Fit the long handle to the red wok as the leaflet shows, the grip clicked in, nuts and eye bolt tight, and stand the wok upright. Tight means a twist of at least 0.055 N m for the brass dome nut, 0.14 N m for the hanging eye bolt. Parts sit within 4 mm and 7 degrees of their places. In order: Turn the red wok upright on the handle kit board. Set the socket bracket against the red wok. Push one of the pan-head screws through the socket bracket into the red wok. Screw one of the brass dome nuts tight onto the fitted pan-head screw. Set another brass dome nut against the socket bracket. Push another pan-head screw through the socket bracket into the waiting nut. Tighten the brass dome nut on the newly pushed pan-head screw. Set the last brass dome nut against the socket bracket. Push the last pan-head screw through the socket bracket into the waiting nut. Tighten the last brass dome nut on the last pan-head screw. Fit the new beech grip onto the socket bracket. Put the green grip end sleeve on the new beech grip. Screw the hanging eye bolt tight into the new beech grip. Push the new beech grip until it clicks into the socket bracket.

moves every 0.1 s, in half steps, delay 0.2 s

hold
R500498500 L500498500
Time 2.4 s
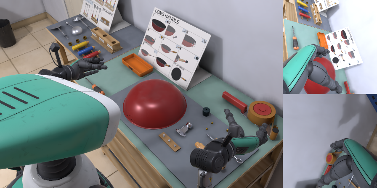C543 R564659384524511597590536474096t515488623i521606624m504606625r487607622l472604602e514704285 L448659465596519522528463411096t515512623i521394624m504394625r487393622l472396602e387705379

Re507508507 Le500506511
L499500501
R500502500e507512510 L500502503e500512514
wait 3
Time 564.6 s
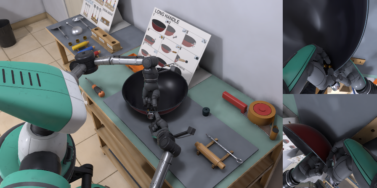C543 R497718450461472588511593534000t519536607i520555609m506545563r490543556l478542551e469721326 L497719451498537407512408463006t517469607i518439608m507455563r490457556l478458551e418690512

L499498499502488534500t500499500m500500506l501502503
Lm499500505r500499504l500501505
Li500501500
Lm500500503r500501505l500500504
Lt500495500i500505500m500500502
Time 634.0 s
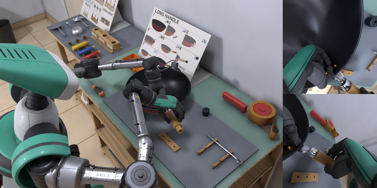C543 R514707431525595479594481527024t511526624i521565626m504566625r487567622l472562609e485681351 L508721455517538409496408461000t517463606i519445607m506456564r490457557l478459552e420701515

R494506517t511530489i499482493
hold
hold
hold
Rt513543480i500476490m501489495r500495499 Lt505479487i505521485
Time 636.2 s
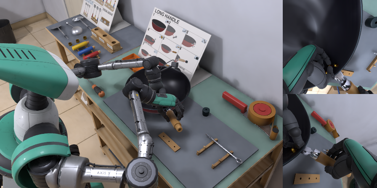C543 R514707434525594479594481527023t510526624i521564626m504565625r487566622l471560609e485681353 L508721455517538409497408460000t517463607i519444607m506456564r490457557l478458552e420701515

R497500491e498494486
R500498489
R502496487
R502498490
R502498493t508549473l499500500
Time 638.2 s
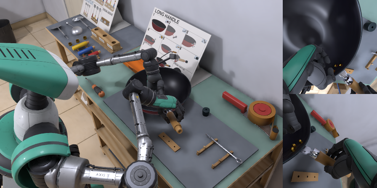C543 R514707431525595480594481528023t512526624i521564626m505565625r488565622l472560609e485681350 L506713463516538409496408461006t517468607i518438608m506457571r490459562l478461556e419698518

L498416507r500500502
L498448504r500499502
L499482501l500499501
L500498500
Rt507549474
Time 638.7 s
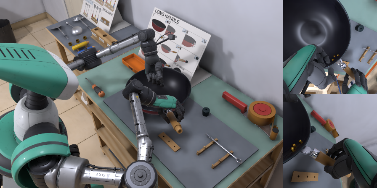C543 R514707431525595480594481528023t512526624i521564626m505565625r488565622l472560609e485681350 L505693467516538409496408461005t518468607i518438608m506456574r490460566l479461559e422689518

hold
hold
hold
L500502503
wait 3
Rt502527491i499484495m500493497r500497499
Rt499500500i500499500m500499500r500499500
Rt500499500i500501500m500501500r500501500l500501500
Rt500499500i500502500m500502500r500502500l500502500
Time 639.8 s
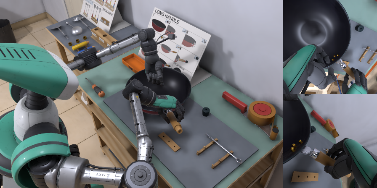C543 R514707431525595480594481528024t511526624i521564626m504565625r488565622l472560609e485681350 L505693468516538409496408461005t518468607i518438608m506456574r490459566l479461560e422689518

Rt500500499i500502500m500502500r500503500l500503500
Rt501499500i500502500m500503500r500503500l500504500
Rt502493500i500507500m500508500r500508500l500513500
Rt504488500i500512499m500513500r500512500l500517500
Rt503486500i500515499m500516500r500514500l500518500
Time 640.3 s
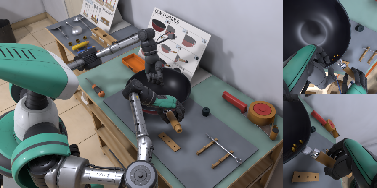C543 R514707432525595480594481528030t511523624i521567626m504568625r488569622l472563609e485681350 L505693468516537409496408461005t518468607i518438608m506456574r490459566l479461560e422689518

Rt502486500i500516500m500517500r500516500l500519499
Rt501491500i500511500m500510500r500511500
Rm500504500r500505500l501506499
Rt500499500
hold
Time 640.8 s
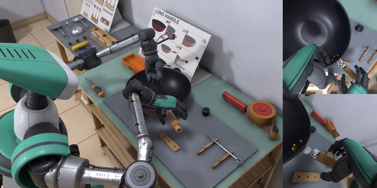C543 R514707432525595480594481528069t515505624i521588626m504590625r488589622l472591609e485681350 L505693468516538409496408461005t518468607i518438608m506456574r490459566l479461560e422689518

hold
hold
hold
hold
hold
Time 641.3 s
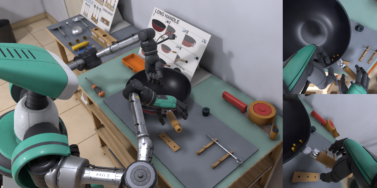C543 R514707432525595480594481528071t515504624i521589625m504590625r488590622l473591608e485681350 L505693468516538409496408461005t518468607i518438608m506456574r490459566l479461560e422689518

hold
hold
hold
hold
hold
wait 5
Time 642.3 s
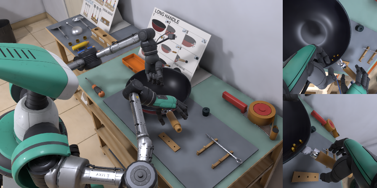C543 R514707432525595480594481528071t515504624i521589625m504590625r488590622l473591608e485681350 L505693468516538409496408461005t518468607i518438608m506456574r490459566l479461560e422689518

hold
hold
hold
hold
hold
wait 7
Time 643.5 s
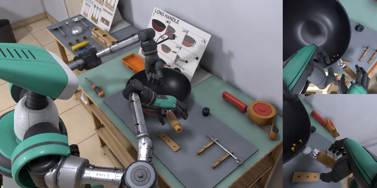C543 R514707432525595480594481528071t515504624i521589625m504590625r488590622l473591608e485681350 L505693468516538409496408461005t518468607i518438608m506456574r490459566l479461560e422689518

hold
hold
R491464508
R485428517
R480412519e503444530
R475414518e498418521 Le498494504
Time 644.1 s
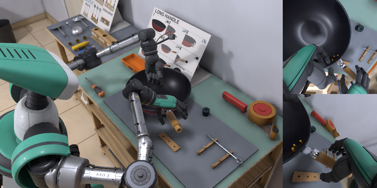C543 R514705432525595480594481528071t515504624i521589625m504590625r488590622l473591608e485680351 L505693468516538409496408461005t518468607i518438608m506456574r490459566l479461560e422689518

R474414516e490404515
R476418515e483406514
R484450509e487444507
R494482503
hold
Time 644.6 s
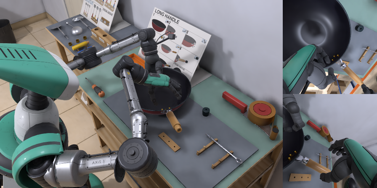C543 R507680437525595480594481528071t515504624i521590625m504590625r488590622l473591608e483657357 L505693468516537409496408461005t518468607i518438608m506456574r490459566l479461560e421688519

hold
hold
hold
hold
Rt500499500i500502500
Rt500494500i501507500m500504500r500485497l500495501
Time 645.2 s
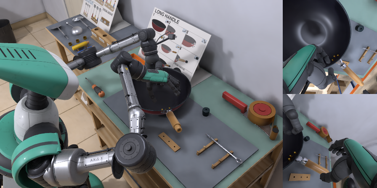C543 R507680437525595480594481528071t515504624i521590625m504590625r488590622l473591608e483657357 L505693468516537409496408461005t518468607i518438608m506456574r490459566l479461560e421688519

Rt500488500i502509500m501510500r501462482l503471500
Rt500486499i503513499m502515500r502454458l507449480
Ri502510499m502512500r502470453l506455456
Rt501495499r501489465l503479453
Rr501498485l499500473
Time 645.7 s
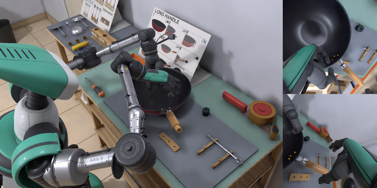C543 R507680437525595480594481528093t515492624i523600625m505599626r489551602l476560607e483657357 L505693468516537409496408461005t518468607i518438608m506456574r490459566l479461560e421688519

Rr500499495l500502493
Rr500500498l501500498
Rr500500498l501500498
hold
hold
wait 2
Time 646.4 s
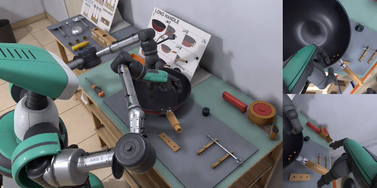C543 R507680437525595480594481528096t516487623i524605625m506606626r490540566l479539560e483657357 L505693468516538409496408461005t518468607i518438608m506456574r490459566l479461560e421688519

hold
hold
hold
hold
hold
hold
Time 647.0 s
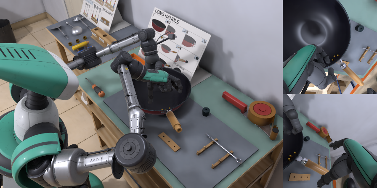C543 R507680437525595480594481528096t516487623i524605625m506606626r490540566l479539560e483657357 L505693468516537409496408461005t518468607i518438608m506456574r490459566l479461560e421688519

hold
hold
hold
hold
hold
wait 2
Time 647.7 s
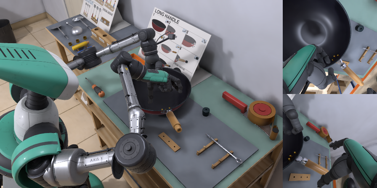C543 R507680437525595480594481528096t516487623i524605625m506606626r490540566l479539560e483657357 L505693468516537409496408461005t518468607i518438608m506456574r490459566l479461560e421688519

hold
hold
hold
R536526518503490506500t499506502i500496501m500497500
R574556538507480513500t499511502i500490501m500491500
R593572544508476517500t500514501i500489500m500489500
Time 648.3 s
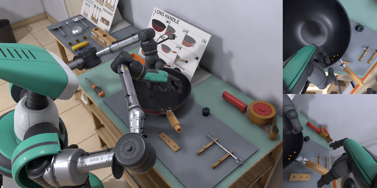C543 R510681439524595481594482531096t515488623i524603625m506605626r490540566l479539560e483659357 L505693468516537409496408461005t518468607i518438608m506456574r490459566l479461560e421688519

R593570544509476516500t500511500m500489500e508540506
R592568545508476514500i500493499m500489500
R591566547510474513500i500490500m500488500
R591570547511474514500t500502498i500495500m500495500
R591570544511476514500t500507500i500495500m500495500
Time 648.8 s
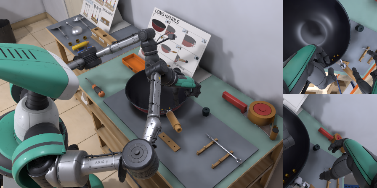C543 R534700451512599491586494550068t515504625i524587625m506587626r490540566l479539560e486670361 L505693468516538409496408461005t518468607i518438608m506456574r490459566l479461560e421688519

R585564541510478513500t500512500i500494500m500494499r500500499l500500499
R577556538508480512500t500501500i500498500m500498500r500501500l500500499
R557542529507486507500t500502500i500498500m500498500
R528522515504492502500t500499500i500502500m500502500r500500501l500500501
Rm500501500
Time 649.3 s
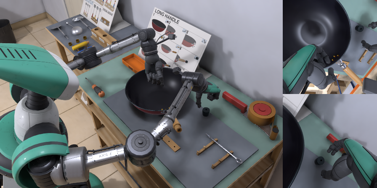C543 R553715460500600498577501564055t515511625i524581625m506581625r490540565l479539559e485677376 L505693468516538409496408461005t518468607i518438608m506456574r490459566l479461560e421688519

hold
R500500500
hold
hold
hold
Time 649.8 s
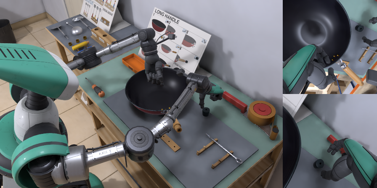C543 R555717462500600500575500566056t515511625i524582625m506582625r490540566l479539560e484678381 L505693468516538409496408461005t518468607i518438608m506456574r490459566l479461560e421688519

hold
hold
R496522501
R491544503e502516490
R493550501
R497538500
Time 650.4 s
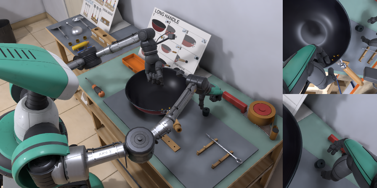C543 R554722462500600500575500566056t515511625i524582625m506582625r490540566l479539560e484680380 L505693468516537409496408461005t518468607i518438608m506456574r490459566l479461560e421688519

R500536500
R500532500
R499520501
hold
hold
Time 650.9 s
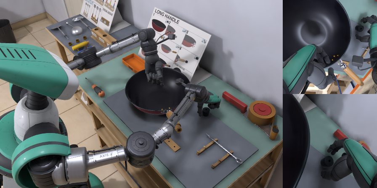C543 R554731462500600500575500566056t515511625i524582625m506582625r490540566l479539560e484684379 L505693468516538409496408461005t518468607i518438608m506456574r490459566l479461560e421688519

hold
Rt500501500i500499500m500498500
Rt500504500i500495500m500495500
Rm500495500
Rt500505500i500495500m500495500
Rt500504500i500495500m500495500
Rt500504500i500495500m500495500
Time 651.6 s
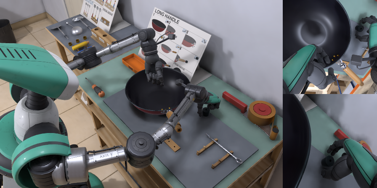C543 R554731462500600500575500566050t515514625i524579626m506578625r490540566l479539560e484684379 L505693468516537409496408461005t518468607i518438608m506456574r490459566l479461560e421688519

Rt500504500i500495500m500495500
Rt500504500i500495500m500495500
Rt500505500i500495500m500495500
Rt500505500i500495500m500495500
Rt500505500i500495500m500495500
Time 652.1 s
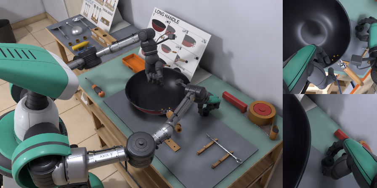C543 R554731462500600500575500566036t515520625i524571626m506571625r490540566l479539560e484684379 L505693468516537409496408461005t518468607i518438608m506456574r490459566l479461560e421688519

Rt500501500i500494500m500499500
Ri500494500
Rt500504499i500499499m500498499
Rt500511498i500498499m500495499r500500498l500500498
Rt501513498i499498499r500500497l501500497
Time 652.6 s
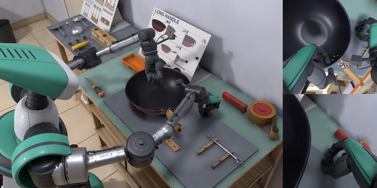C543 R554731462500600500575500566029t515522625i524564626m506567626r490540566l479539560e484684379 L505693468516537409496408461005t518468607i518438608m506456574r490459566l479461560e421688519

Rt501512497i499495499m500494498r500500497
Ri499494498m500493497r500500497l501501497
Rt500511497r500500497
Rr500500497l500500498
Rt501513497i499495499r500500497l500500498
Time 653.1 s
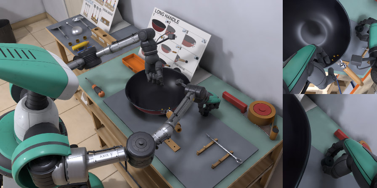C543 R554731462500600500575500566026t516525624i524565626m506567626r490540563l479539557e484684379 L505693468516537409496408461005t518468607i518438608m506456574r490459566l479461560e421688519

hold
Rr500501497l500501498
Rl500501498
Rl500501498
Ri499494498r500501498l500501498
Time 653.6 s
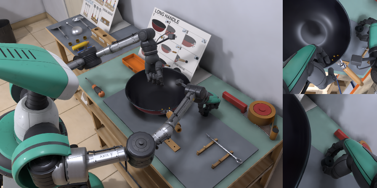C543 R554731462500600500575500566026t516524624i524564625m506566625r490540559l479540554e484684379 L505693468516537409496408461005t518468607i518438608m506456574r490459566l479461560e421688519

Rt501514497
Rr499501499
Rr499502499
hold
Rm499493498
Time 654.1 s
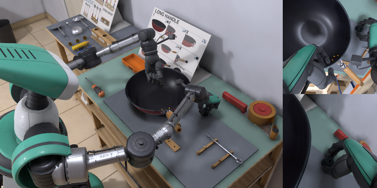C543 R554731462500600500575500566026t516525624i524564625m506566625r490542556l478542551e484684379 L505693468516537409496408461005t518468607i518438608m506456574r490459566l479461560e421688519

hold
hold
hold
hold
hold
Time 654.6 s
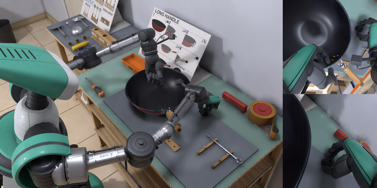C543 R554731462500600500575500566026t516525624i524564625m506566625r490543556l478542551e484684379 L505693468516537409496408461005t518468607i518438608m506456574r490459566l479461560e421688519

hold
hold
R500458494501502501500
R502420487503504503500
R504410463507510507500
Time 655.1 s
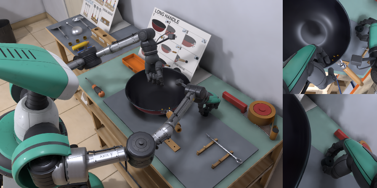C543 R554731462500600500575500566026t516525624i524564625m506566625r490543556l478542551e484684379 L505693468516537409496408461005t518468607i518438608m506456574r490459566l479461560e421688519

R508424435511516517500e510470447
R513434411513522523500t500515496i499493498m500492497
R514438399516526526500
R512440393520530527500
R506442393520532530500
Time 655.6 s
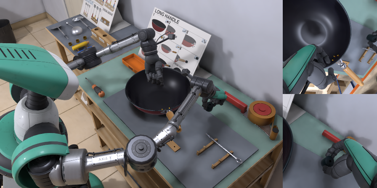C543 R555709448488599510584505555025t515525624i524564625m506566625r490543556l478542551e486677364 L505693468516537409496408461005t518468607i518438608m506456574r490459566l479461560e421688519

R500448392520534533500
R493454394523536536500e488492420
R485462396526538539500
R476468399527540540500
R469478406527542540500
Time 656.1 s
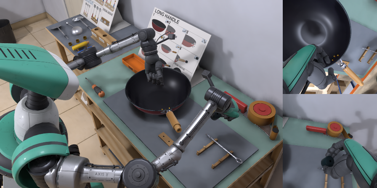C543 R555696423470590533593519532025t515525624i524564625m506566625r490543556l478542551e485675347 L505693468516537409496408462005t518468607i518438608m506456574r490459566l479461560e421688519

R463484414527542540500
R453496426527542540500
R444508437527542540500
R434520450528540542500
R425530461528540542500
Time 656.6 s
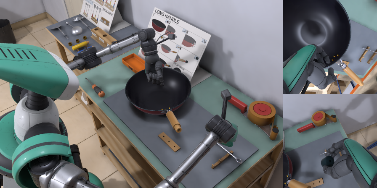C543 R546690401463564567588547505025t515525624i524564625m506566625r490543556l478542551e476679324 L505693468516537409496408461005t518468607i518438608m506456574r490459566l479461560e421688519

R416540472528542542500
R417544482526538539500
R444530490516524526500
hold
hold
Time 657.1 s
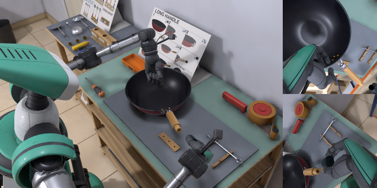C543 R527697393476532591565575491025t515525624i524564625m506566625r490543556l478542551e454680301 L505693468516537409496408461005t518468607i518438608m506456574r490459566l479461560e421688519

hold
hold
hold
hold
hold
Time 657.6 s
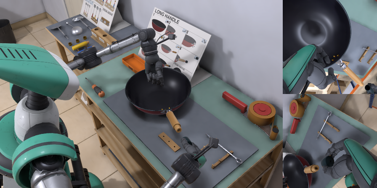C543 R524698392478529593561578490025t515525624i524564625m506566625r490543556l478542551e451679299 L505693468516538409496408461005t518468607i518438608m506456574r490459566l479461560e421688519

hold
hold
hold
R491496522499502499500
R483494543
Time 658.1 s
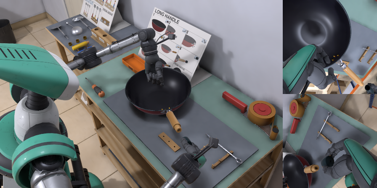C543 R524698392478529593561578490025t515525624i524564625m506566625r490543556l478542551e451679299 L505693468516538409496408461005t518468607i518438608m506456574r490459566l479461560e421688519

R482496548497502497500
R485498542
R489500532497500500500e515498510
R494504522t501515497m501491496
R495504515500500500500
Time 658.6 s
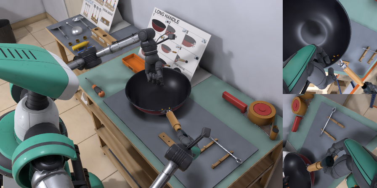C543 R521698402479531593562577488025t515525624i524564625m506566625r490543556l478542551e454681301 L505693468516538409496408461005t518468607i518438608m506456574r490459566l479461560e421688519

R495506515
R497504514
R497504514
R495504513
R495502513
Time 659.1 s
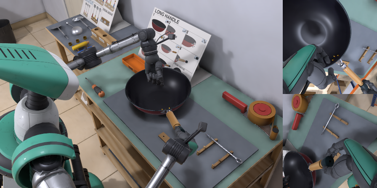C543 R520699406479531593562577488026t515524625i524564625m507566625r490543556l478542551e457681303 L505693468516538409496408461005t518468607i518438608m506456574r490459566l479461560e421688519

R497502514
R497504514
hold
hold
hold
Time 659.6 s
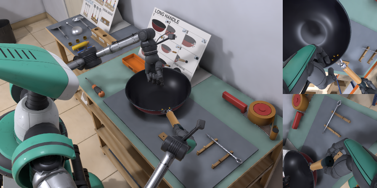C543 R519700410479531593562578488026t515524625i524564625m507566625r490543556l478542551e458682304 L505693468516538409496408461005t518468607i518438608m506456574r490459566l479461560e421688519

Rt501508498i499497499m500496498
Rt499500500i500499500m500499500
Rt500499500i500501500m500501500
Rt500499500i500502500m500502500
Rt500498500i500503500m500502500
Rt500497500i500503500m500503500
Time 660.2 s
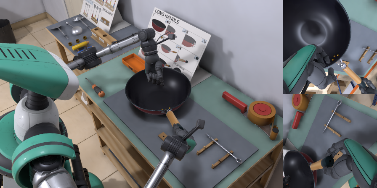C543 R519700410479531593562578488028t515523625i524565625m507567625r490543556l478542551e458682305 L505693468516538409496408461005t518468607i518438608m506456574r490459566l479461560e421688519

Rt500493500i500510500m500508500r500498504l500499503
Rt500495500r500499504
Rt500497500r500498507l501498506
hold
Rt500501499m499500500r500500504l500500503
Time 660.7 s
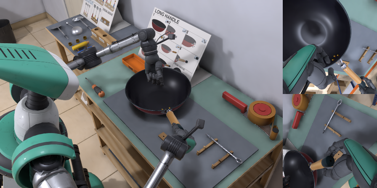C543 R519700410479531593562578488043t515517625i524574625m507575625r490542559l478541553e459682305 L505693468516538409496408461005t518468607i518438608m506456574r490459566l479461560e421688519

Rr500500502l500500502
Rr500500502
hold
R503494486l501500501
R510484458r500499501
